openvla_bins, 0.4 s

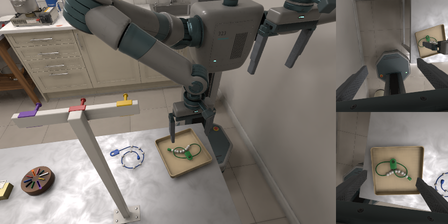R 86 91 714, 1 72 70, -97 17 -16, 128. L 326 -144 577, 1 71 70, -97 19 -18, 128. Camera 695, -1 -71 -70

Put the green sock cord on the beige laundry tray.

128 123 122 128 128 128 255 128 128 128 128 128 128 255
